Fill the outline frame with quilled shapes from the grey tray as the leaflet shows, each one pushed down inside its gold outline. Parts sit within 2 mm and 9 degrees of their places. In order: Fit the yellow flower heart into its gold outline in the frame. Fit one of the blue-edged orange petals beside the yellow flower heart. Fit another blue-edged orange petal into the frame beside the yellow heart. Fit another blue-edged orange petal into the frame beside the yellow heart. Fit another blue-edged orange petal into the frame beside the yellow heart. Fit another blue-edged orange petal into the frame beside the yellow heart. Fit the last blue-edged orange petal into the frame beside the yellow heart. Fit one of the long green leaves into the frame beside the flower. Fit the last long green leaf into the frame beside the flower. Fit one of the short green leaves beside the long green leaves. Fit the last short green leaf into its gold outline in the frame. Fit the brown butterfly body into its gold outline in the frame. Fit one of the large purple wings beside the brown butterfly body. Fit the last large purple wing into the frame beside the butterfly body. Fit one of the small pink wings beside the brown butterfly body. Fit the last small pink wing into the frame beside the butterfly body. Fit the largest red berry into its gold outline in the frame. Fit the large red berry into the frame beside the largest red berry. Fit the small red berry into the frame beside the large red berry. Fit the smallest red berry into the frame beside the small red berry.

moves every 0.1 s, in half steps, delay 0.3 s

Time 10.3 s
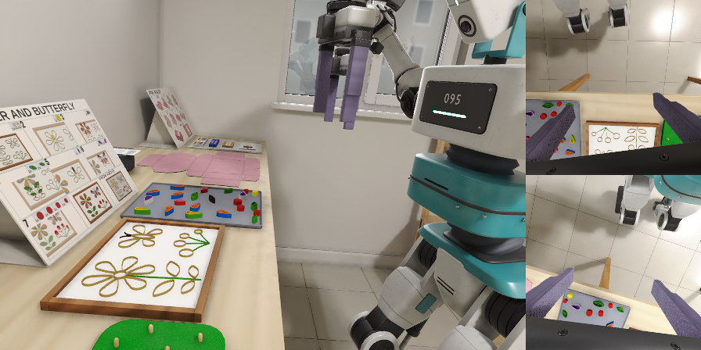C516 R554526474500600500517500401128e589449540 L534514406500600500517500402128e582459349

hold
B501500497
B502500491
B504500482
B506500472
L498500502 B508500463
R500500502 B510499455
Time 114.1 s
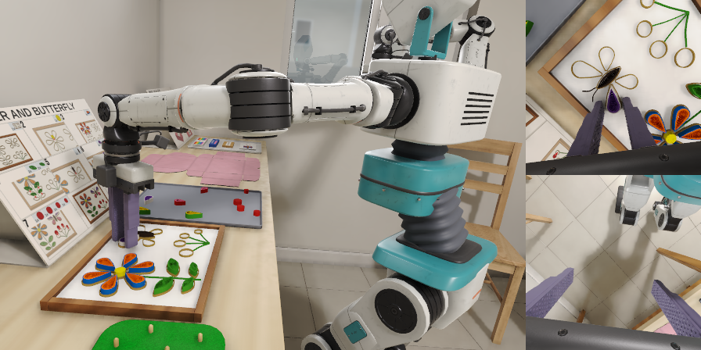C516 R598526540500600500424500435128e673449544 L437588405500600500583500444029e500509365

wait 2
L500484500
L501470504
L497464525500496500500
L492466549500490500500
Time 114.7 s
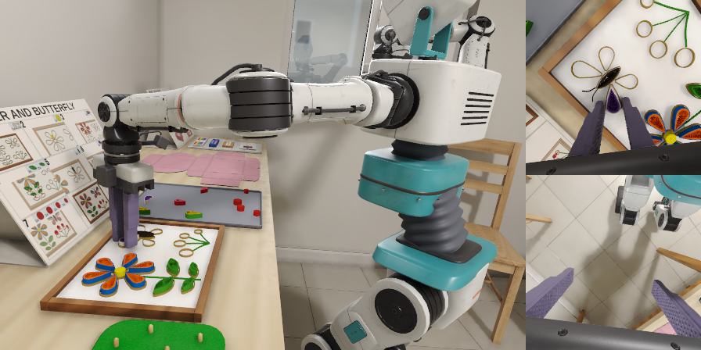C516 R598526540500600500424500435128e673449544 L437587405500600500583500444030e500509365

L488470578500482500500
L487476601500476500500
L486484611500474498500
L484492611500474500500e454474581
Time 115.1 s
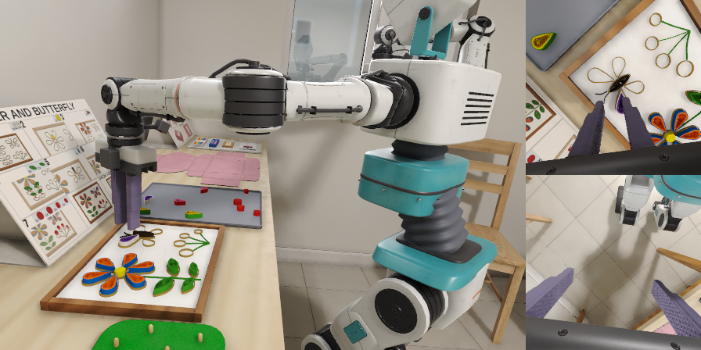C516 R598526540500600500424500435128e673449544 L435579415500600500587500451030e496507370

L484500611500474500500e460474582
L484502611500474502500
L486512609500476500500
L486518607502476502500
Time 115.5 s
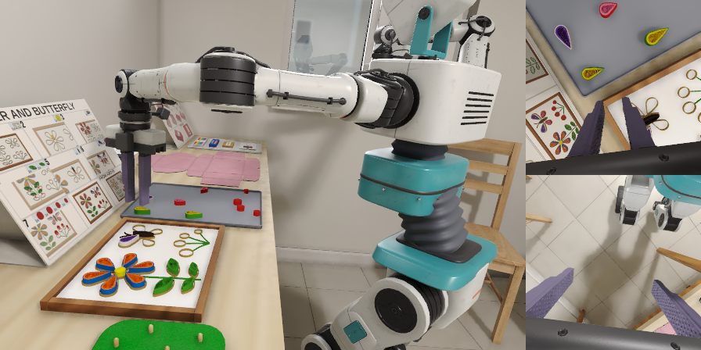C516 R598526540500600500424500435128e673449544 L432577440500600500595499469030e485502388

L488526594502476502500
L490528576502478502500
L493528551500484502500
L496524529500490502500
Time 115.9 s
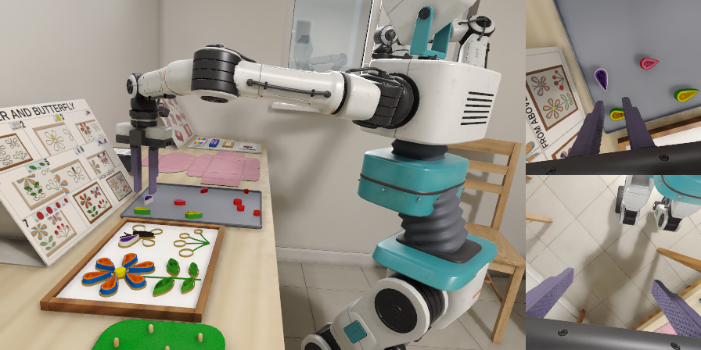C516 R598526540500600500424500435128e673449544 L429581463501600500599499488030e479501409

L498514512
hold
L498500500502500500500
hold
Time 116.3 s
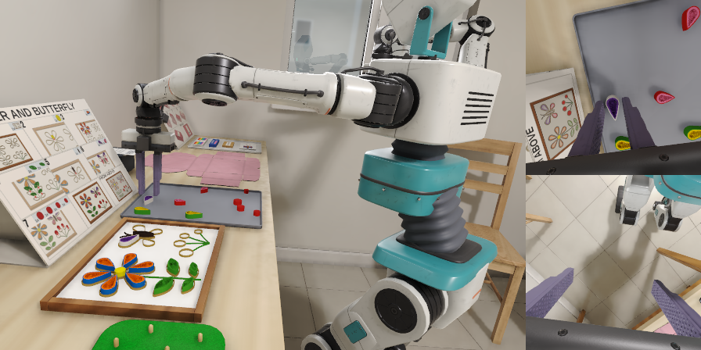C516 R598526540500600500424500435128e673449544 L428586471500600500600500497030e479504417

L500500498500500500500
L500502500
L500510498
L500520498
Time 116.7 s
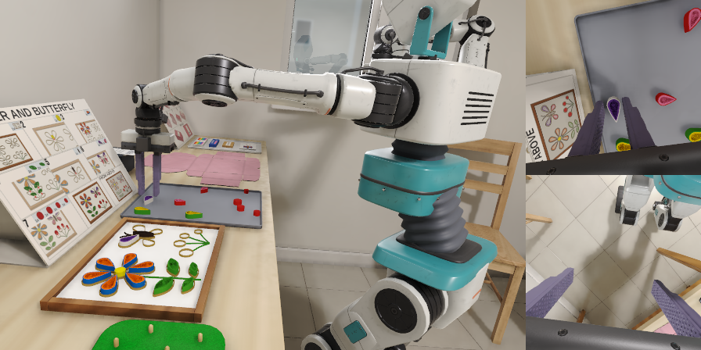C516 R598526540500600500424500435128e673449544 L428586471500600500600500497030e479504417

L500516498500498500500
hold
hold
L500498500500500500490
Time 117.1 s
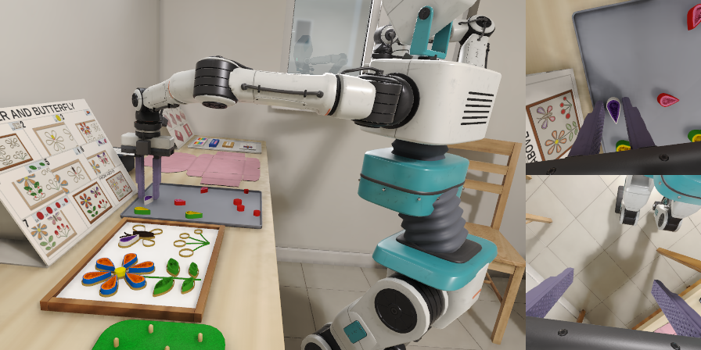C516 R598526540500600500424500435128e673449544 L428589471500600500600500498030e479505417

hold
L500500500
hold
hold
hold
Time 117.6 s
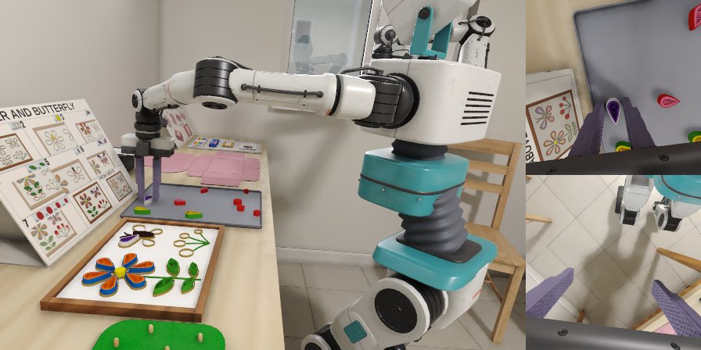C516 R598526540500600500424500435128e673449544 L428589471500600500600500498022e479505417

L500486500
L499470496
L504462483500494500500
L507462463500486500500
L512466436500476500500
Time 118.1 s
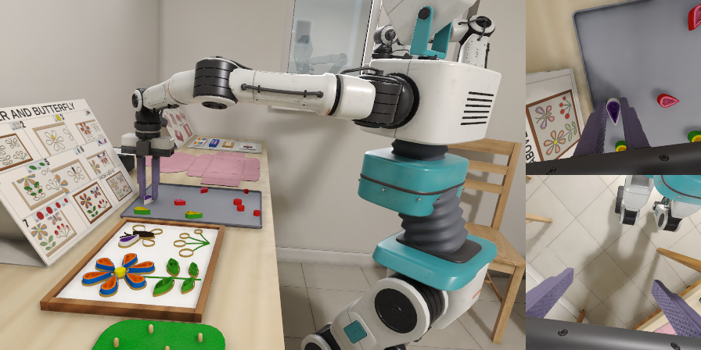C516 R598526540500600500424500435128e673449544 L428587471500600500600500498022e479504416

L517472415500468500500e515484413
L520482407500466498500
L520492405500466498500
L520502405500466498500
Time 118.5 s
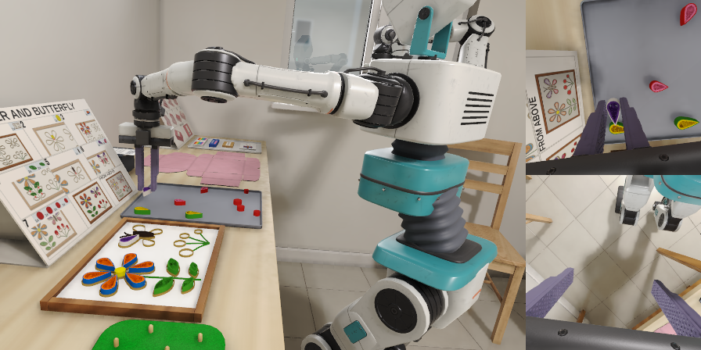C516 R598526540500600500424500435128e673449544 L430579460499600500599501512022e481500401

L520508407500466498495
L517516417498468498500
L513522432498472500500
L508522455498478500500
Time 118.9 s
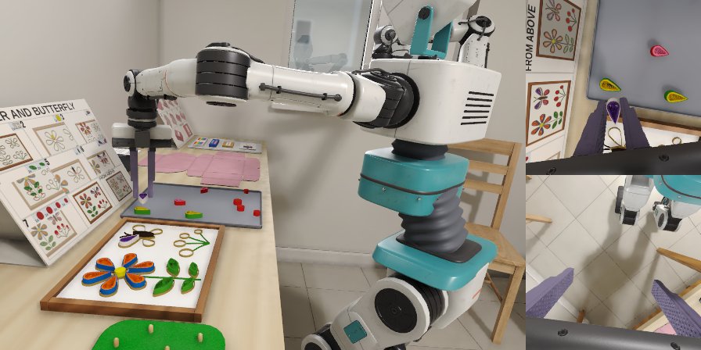C516 R598526540500600500424500435128e673449544 L435578439500600501593500537022e488503382

L505520475500486500500
L502512488500492498500
hold
L500500500500500500500
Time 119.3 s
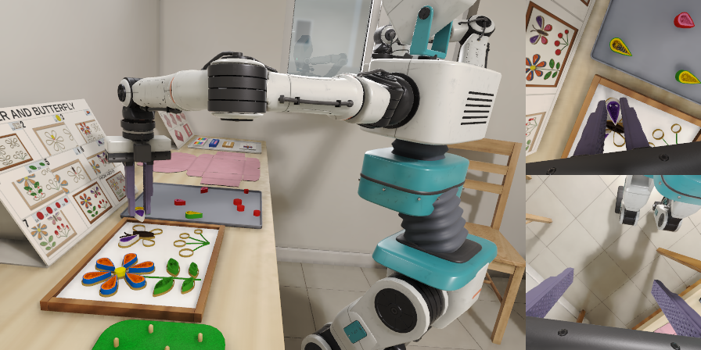C516 R598526540500600500424500435128e673449544 L437582426500600500584500555022e492505375

hold
hold
hold
L500508498500496500500
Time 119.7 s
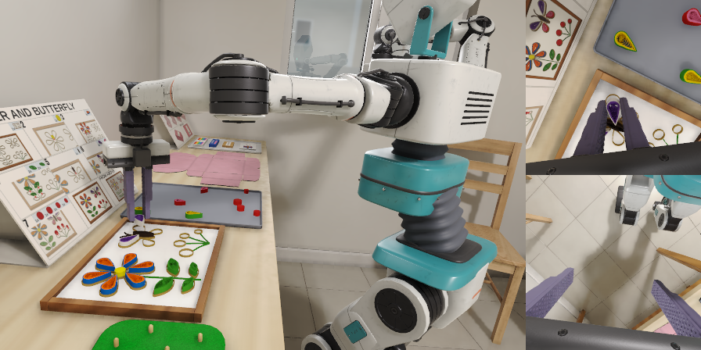C516 R598526540500600500424500435128e673449544 L437583425500600500582500557022e492506375

L500516498500494500500
L500518500500496500500
L500514500
L500512500
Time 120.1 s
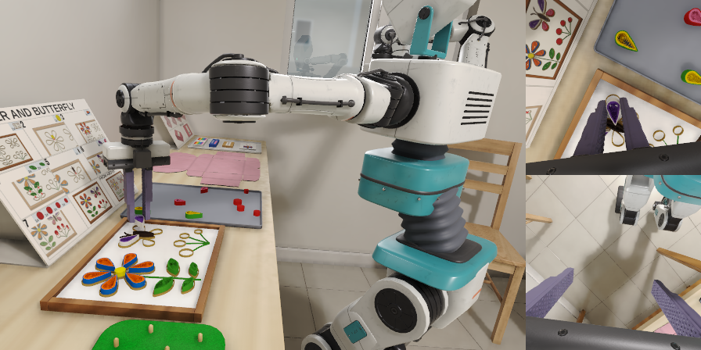C516 R598526540500600500424500435128e673449544 L437585424500600500581500559022e492506375

L500512500
L500508500
hold
hold
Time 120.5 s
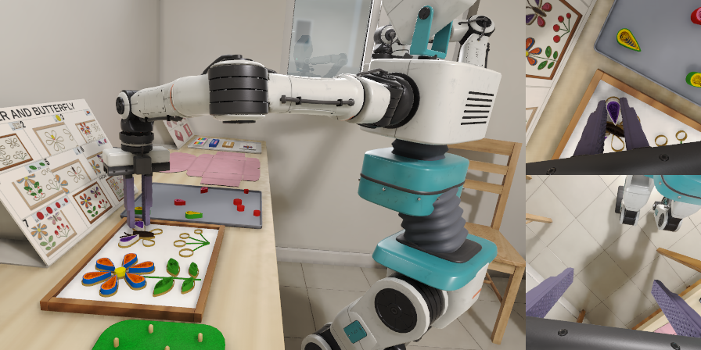C516 R598526540500600500424500435128e673449544 L437587424500600500581500559022e492506375

L500504500500500500510
L500504500500500500508
hold
hold
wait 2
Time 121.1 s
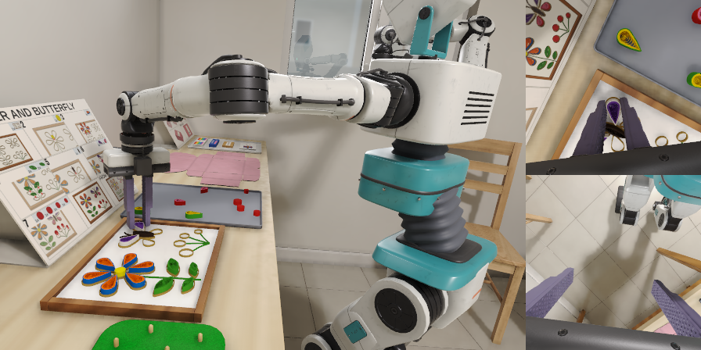C516 R598526540500600500424500435128e673449544 L437588424500600500581500559030e492506375

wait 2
L500484500
L501468504500500500497
L507464523500508500500
L516468548500518500500
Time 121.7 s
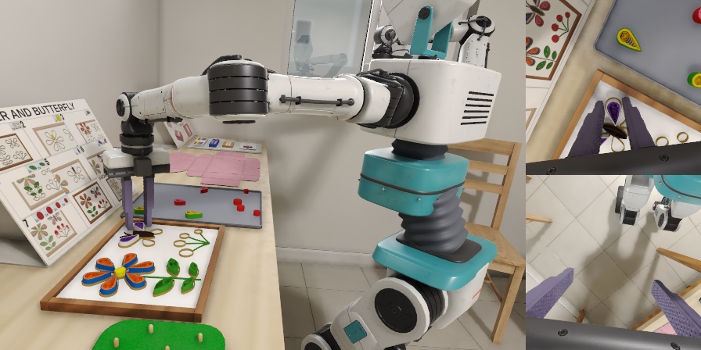C516 R598526540500600500424500435128e673449544 L437587424500600500581500559030e492506375

L526474575500528500500
L533478595500536500500
L536484604500542500500e471480556
L536490606500542498500e470478564
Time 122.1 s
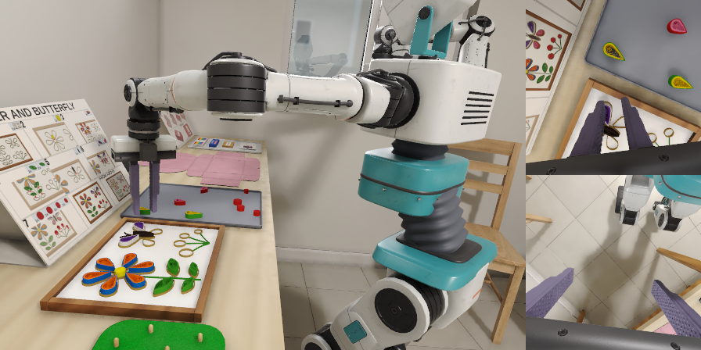C516 R598526540500600500424500435128e673449544 L441579435500600500588500548027e490504378

L536494606500540500500e471476572
L536500606500540500500
L536502606502542500500
L538508604502542498500
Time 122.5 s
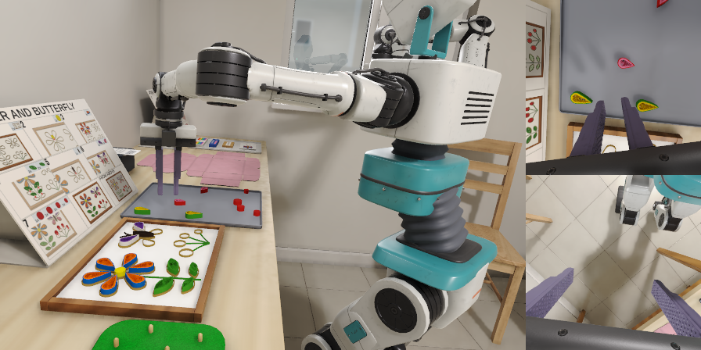C516 R598526540500600500424500435128e673449544 L449577458500600500598500518027e483500392

L536512604502542500500
L534518603502540500500
L532524589500538500500
L526528573500534500500
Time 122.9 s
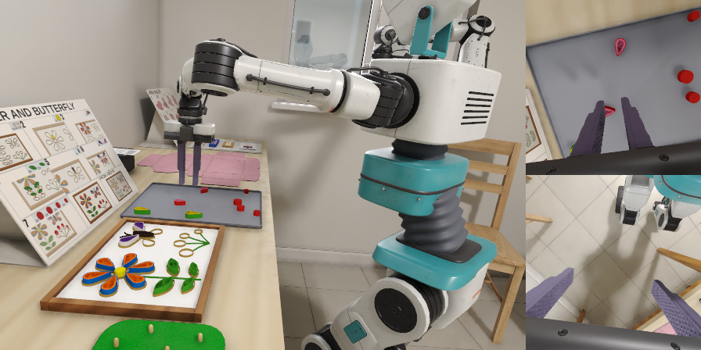C516 R598526540500600500424500435128e673449544 L457578482500600500599500486027e479498411

L517526550502526500500
L508522529502518502500
L504514512
L500504502502502500500
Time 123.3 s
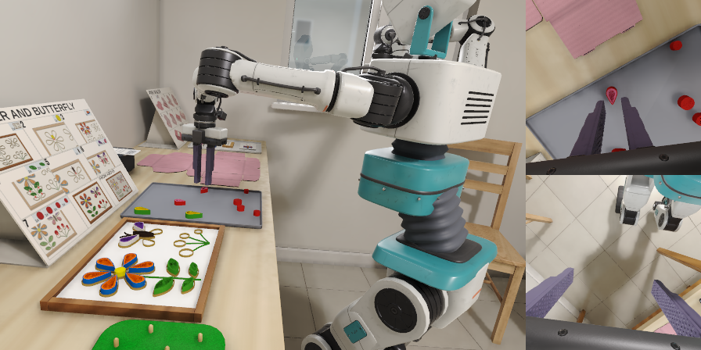C516 R598526540500600500424500435128e673449544 L463584498501600499592499461027e479500427

L500500500
hold
L500502500
L500510498500498500500
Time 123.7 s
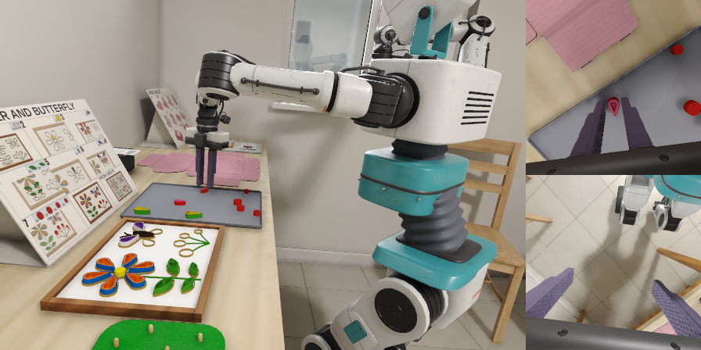C516 R598526540500600500424500435128e673449544 L463586499500600500591500457027e479501428

L500520498
L500516498500498500500
hold
hold
L498498500500500500490
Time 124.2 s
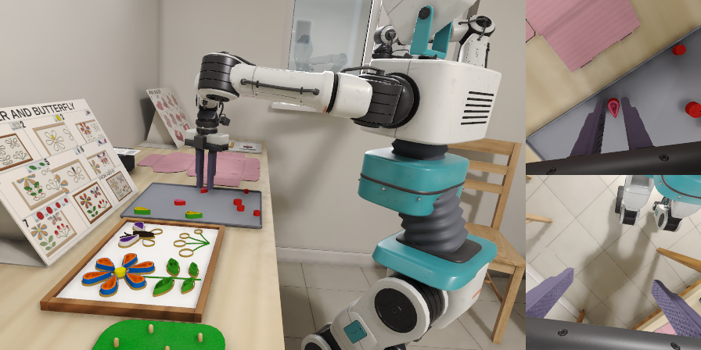C516 R598526540500600500424500435128e673449544 L463589499500600500591500458027e479502428

hold
hold
hold
hold
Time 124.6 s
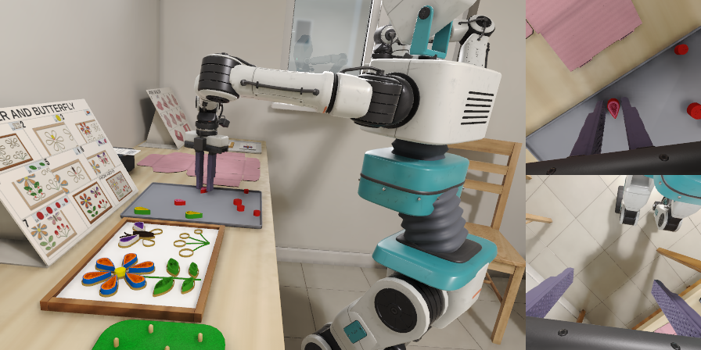C516 R598526540500600500424500435128e673449544 L463589499500600500591500459027e479502428

hold
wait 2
L500486500
L499472496e501480492
L497464476500502500500
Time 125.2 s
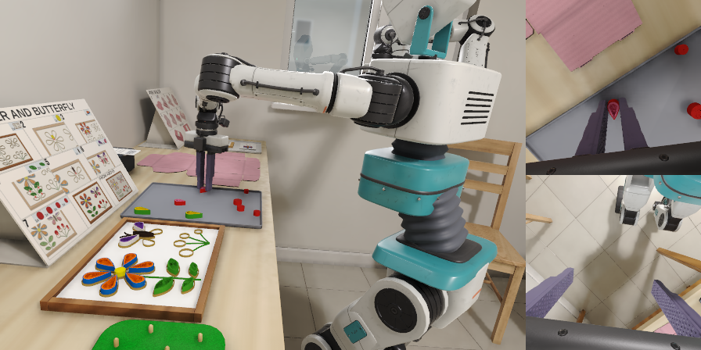C516 R598526540500600500424500435128e673449544 L463589499500600500591500459019e479502428

L492466453500506500500
L486470425500510500500
L483474403498514500500
L482482393498514500500
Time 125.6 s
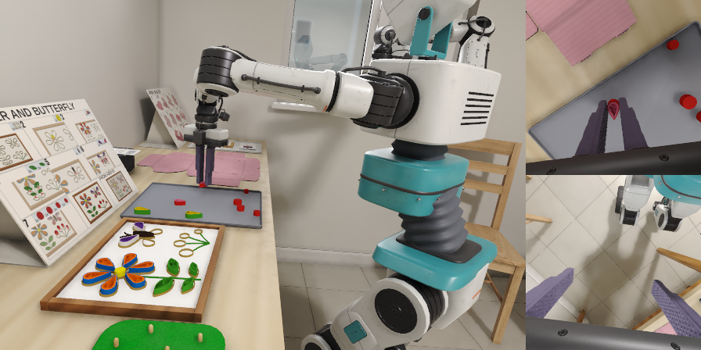C516 R598526540500600500424500435128e673449544 L462582494500600501590500457019e479499422

L480488392500514498500
L480494392500514498500
L480496392498514500500
L482500391498514500500
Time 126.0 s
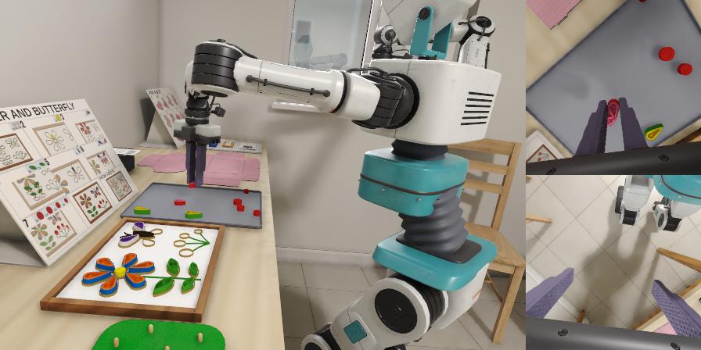C516 R598526540500600500424500435128e673449544 L458577471500600501585501448019e481499400

L482504391498514498500
L480508394498514498500
L480512396498514500495
L484516405498514500500
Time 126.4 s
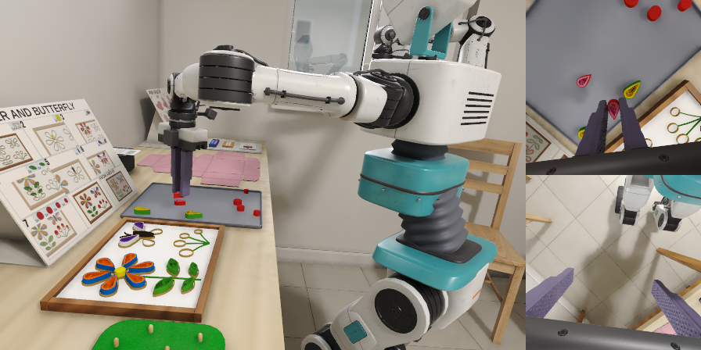C516 R598526540500600500424500435128e673449544 L453577447500600501579500438019e489503381

L486518421500512500500
L489520445500508500500
L494518467498506500500
L498510484
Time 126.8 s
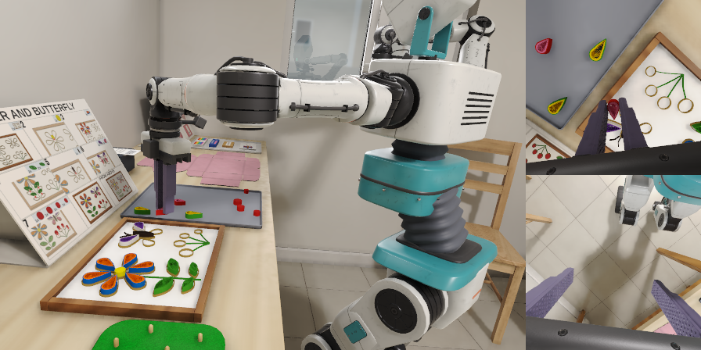C516 R598526540500600500424500435128e673449544 L450580426500600501572500430019e497508368

L499502496
hold
hold
L500508502500492500500
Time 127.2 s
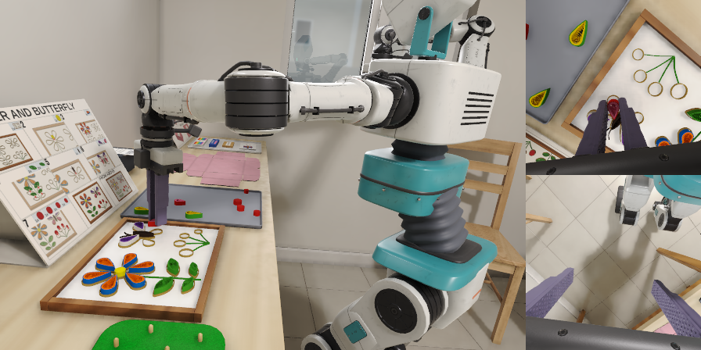C516 R598526540500600500424500435128e673449544 L449583422500600500570500429019e499508366

L498516500500486500500
L498518500500490500500
L500514500
L502514500
L500512500
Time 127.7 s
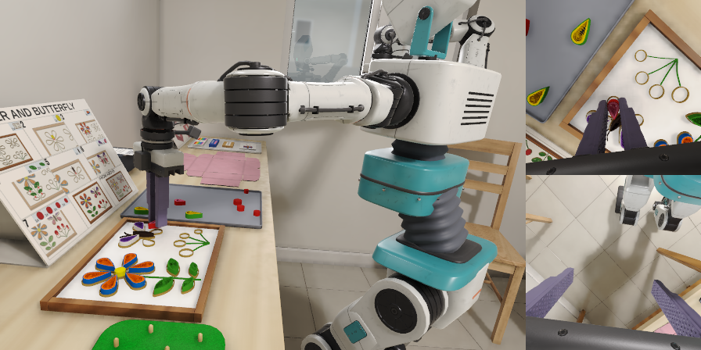C516 R598526540500600500424500435128e673449544 L449585422500600500574500433019e498508367

L500508500
hold
hold
L500502500500500500510
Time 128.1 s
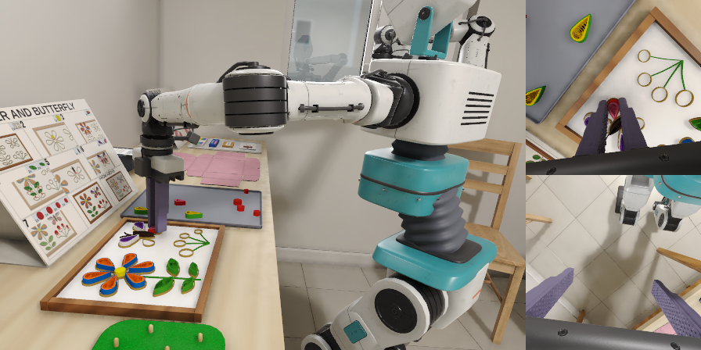C516 R598526540500600500424500435128e673449544 L449588422500600500575500433019e498508367

L500502500500500500508
hold
hold
hold
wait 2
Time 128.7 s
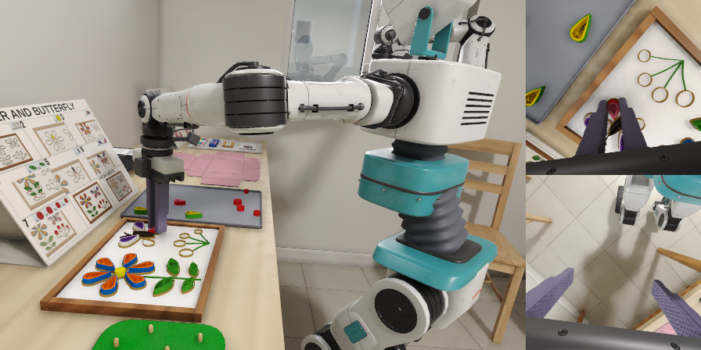C516 R598526540500600500424500435128e673449544 L449588422500600500575500433019e498508367

hold
hold
L500500500
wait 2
L500484500
L501468504
L501462520500510500500
L499464542500522500500
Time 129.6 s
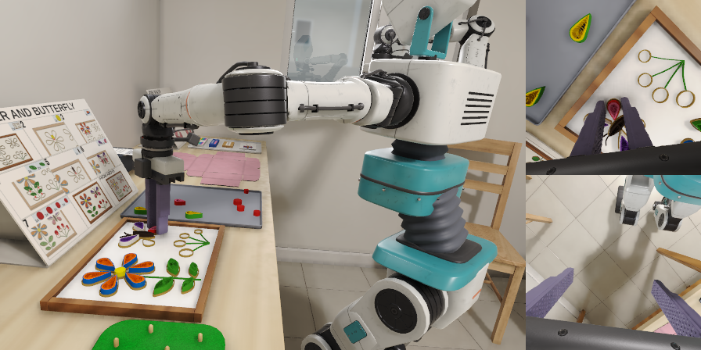C516 R598526540500600500424500435128e673449544 L449588422500600500575500433027e498508367

L501470570500536500500
L500476591500546500500
Re500500502 L501488599500552498500e454474568
L501498601500552498500e457474574
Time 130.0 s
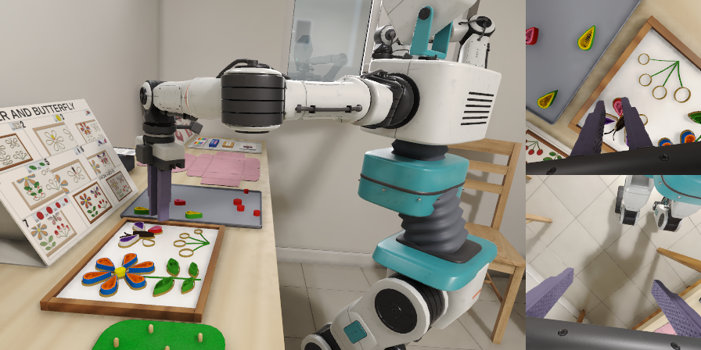C516 R598526540500600500424500435128e673449544 L449580428500600500566500425027e495506371

L499506601500552502500e462476580
L502518596500552500500
L501524585502548500500
L501532566502544500500
